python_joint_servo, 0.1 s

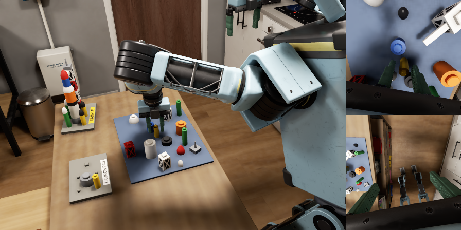R joints 121 8 -68 87 101 -114 83, 432 2 344, 0 0 -100, 0 -100 0, 110. L joints -37 126 28 106 100 -53 16, 447 384 46, 0 2 -100, -40 -92 -2, 35. Torso joints 459. Base. Camera -395 772 768, 71 -39 -58, -52 -85 -6
right.servo_j([2.113, 0.142, -1.185, 1.520, 1.758, -1.985, 1.454])
right.gripper.move(0.110)
left.servo_j([-0.654, 2.206, 0.486, 1.857, 1.749, -0.923, 0.275])
left.gripper.move(0.035)
torso.move(0.459)
base.move(0.000, 0.000, 0.000)

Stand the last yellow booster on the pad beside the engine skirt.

left.servo_j([-0.669, 2.209, 0.485, 1.853, 1.741, -0.909, 0.280])
